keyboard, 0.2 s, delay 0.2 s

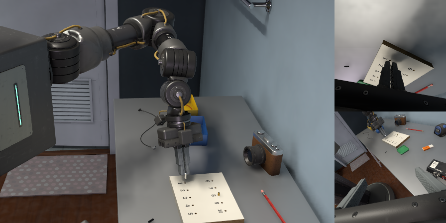R -100 546 537, 27 51 81, 92 11 -38, 110. L 66 700 1037, 14 93 -33, 91 1 41, 4. Camera 1533, 1 45 89, 100 -3 0

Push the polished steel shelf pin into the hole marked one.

L> w1 i1 x3
